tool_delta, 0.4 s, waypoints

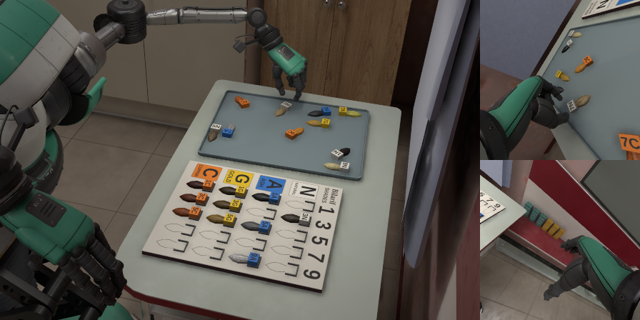R -197 622 549, 0 100 0, 97 0 -26, 96, tips 15 -12 123, 21 106 124, 4 106 125, -13 107 122, -28 104 102. L 154 903 1439, 11 99 8, -78 4 62, 17, tips 15 -24 125, 15 -69 125, 6 -44 74, -10 -40 66, -21 -39 60. Base. Camera 950, 1 62 79, 100 -2 0

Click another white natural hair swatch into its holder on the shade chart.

R501500500 L513501521500500500494t500494500i500504500m500500500r500500500l500500499 B500500500
